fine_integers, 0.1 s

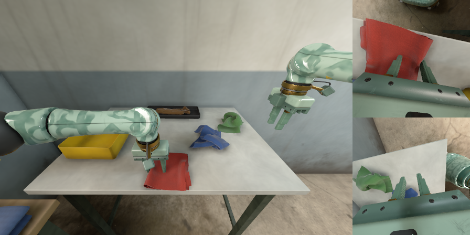R 588 -370 993, 0 0 -100, -100 -1 0, 30. L 497 73 855, 0 -8 -100, 4 100 -8, 47. Base. Head 0 32. Camera 226 0 1243, 85 0 -52, 0 -100 0
58797,-37039,99333,-22328,22077,-40,2959,49688,7339,85471,-647,-31376,1277,4744,0,0,0,-2,5513

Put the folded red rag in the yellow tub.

58859,-37069,99293,-22329,22077,-30,2959,49746,6964,85310,-646,-31355,1686,4130,-9,-3,-1,-23,5509
